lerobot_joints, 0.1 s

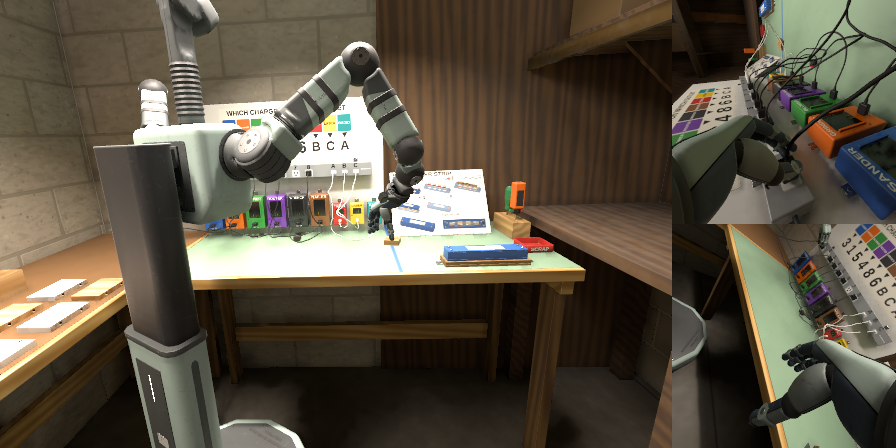R joints 143 29 -52 116 -54 -31 -99, 332 -378 176, 0 0 -100, 43 90 0, 76, tips 13 -5 104, 18 83 105, 3 84 105, -10 84 102. L joints 151 33 -54 98 -60 -12 -105, 476 501 286, 59 33 -74, -49 87 0, 12, tips 13 -26 104, 20 -49 105, 5 -51 105, -9 -34 55. Torso joints 829. Base. Camera -496 -771 447, 81 53 -25, 54 -84 -5
{"right_j1.pos": 142.9, "right_j2.pos": 28.6, "right_j3.pos": -51.9, "right_j4.pos": 116.2, "right_j5.pos": -53.9, "right_j6.pos": -30.9, "right_j7.pos": -98.5, "right_grip.pos": 94, "right_thumb_x.pos": 12.5, "right_thumb_y.pos": -5.0, "right_thumb_z.pos": 104.4, "right_index_x.pos": 17.6, "right_index_y.pos": 83.3, "right_index_z.pos": 105.5, "right_middle_x.pos": 3.3, "right_middle_y.pos": 84.1, "right_middle_z.pos": 105.2, "right_ring_x.pos": -10.5, "right_ring_y.pos": 83.9, "right_ring_z.pos": 102.1, "left_j1.pos": 151.2, "left_j2.pos": 32.7, "left_j3.pos": -53.6, "left_j4.pos": 97.8, "left_j5.pos": -60.4, "left_j6.pos": -11.8, "left_j7.pos": -105.3, "left_grip.pos": 14, "left_thumb_x.pos": 12.7, "left_thumb_y.pos": -26.1, "left_thumb_z.pos": 104.2, "left_index_x.pos": 20.2, "left_index_y.pos": -49.3, "left_index_z.pos": 105.4, "left_middle_x.pos": 5.4, "left_middle_y.pos": -51.3, "left_middle_z.pos": 104.8, "left_ring_x.pos": -8.6, "left_ring_y.pos": -33.9, "left_ring_z.pos": 55.5, "t1.pos": 828.5, "forward.pos": 0.0, "left.pos": 0.0, "turn_left.pos": 0.0}

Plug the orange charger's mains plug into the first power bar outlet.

{"right_j1.pos": 142.8, "right_j2.pos": 28.6, "right_j3.pos": -51.7, "right_j4.pos": 116.2, "right_j5.pos": -53.9, "right_j6.pos": -30.9, "right_j7.pos": -98.4, "right_grip.pos": 94, "right_thumb_x.pos": 12.6, "right_thumb_y.pos": -5.0, "right_thumb_z.pos": 104.4, "right_index_x.pos": 17.6, "right_index_y.pos": 83.3, "right_index_z.pos": 105.4, "right_middle_x.pos": 3.3, "right_middle_y.pos": 83.9, "right_middle_z.pos": 105.2, "right_ring_x.pos": -10.4, "right_ring_y.pos": 83.8, "right_ring_z.pos": 102.1, "left_j1.pos": 150.4, "left_j2.pos": 33.5, "left_j3.pos": -52.5, "left_j4.pos": 95.6, "left_j5.pos": -60.0, "left_j6.pos": -12.2, "left_j7.pos": -104.2, "left_grip.pos": 7, "left_thumb_x.pos": 12.7, "left_thumb_y.pos": -30.2, "left_thumb_z.pos": 104.2, "left_index_x.pos": 20.2, "left_index_y.pos": -47.7, "left_index_z.pos": 105.3, "left_middle_x.pos": 5.4, "left_middle_y.pos": -48.4, "left_middle_z.pos": 104.8, "left_ring_x.pos": -8.6, "left_ring_y.pos": -34.0, "left_ring_z.pos": 55.6, "t1.pos": 828.5, "forward.pos": 0.1, "left.pos": 0.1, "turn_left.pos": 0.0}
